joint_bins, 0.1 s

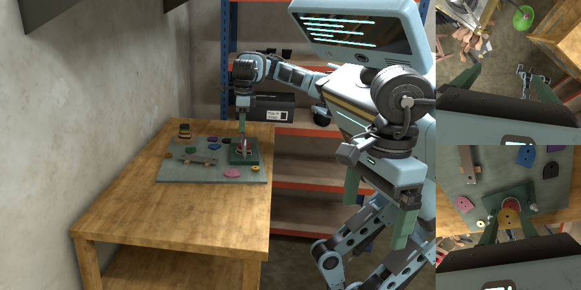R joints 138 69 -92 125 -78 97 -104, 410 -316 136, 1 0 -100, -33 -95 0, 45. L joints 15 116 34 106 118 -96 29, 428 417 244, 0 0 -100, 0 -100 0, 110. Torso joints 328. Base. Camera 786 801 575, -23 -89 -40, -97 25 0

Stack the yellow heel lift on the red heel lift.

126 129 128 129 127 126 126 83 128 128 128 128 128 128 128 255 128 128 128 128
